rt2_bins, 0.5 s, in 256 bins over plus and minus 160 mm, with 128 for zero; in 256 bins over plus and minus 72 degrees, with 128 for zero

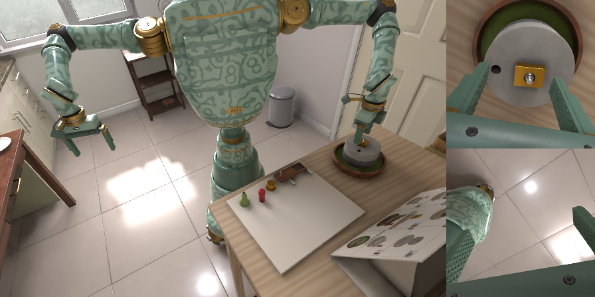R 260 -503 254, 0 0 -100, -1 -100 0, 110. L 309 442 140, 1 0 -100, -56 83 0, 68. Base. Camera 928 -99 738, -75 3 -66, 14 98 -11

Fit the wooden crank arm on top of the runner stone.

0 128 128 128 128 128 128 0 131 61 124 128 128 70 97 128 128 128
